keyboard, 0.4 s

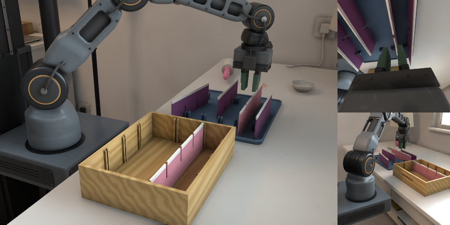R 229 325 973, -1 100 -1, 91 1 -42, 20. Base. Camera 440, 0 39 92, 100 0 0

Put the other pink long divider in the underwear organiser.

> d12 f14 w17
